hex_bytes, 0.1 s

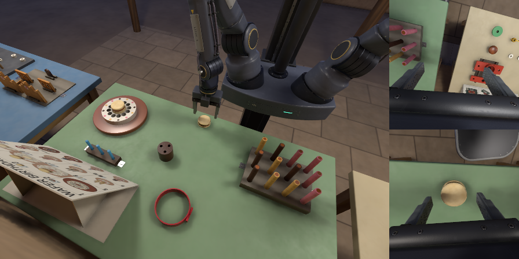R 64 596 569, 0 100 0, 96 0 -28, 82. L 583 355 231, 0 100 0, 96 0 -28, 110. Base. Camera 659, 2 78 62, 100 -3 0

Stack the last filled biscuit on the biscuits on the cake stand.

7EE7FC823800800800417800800800800800800000800800800
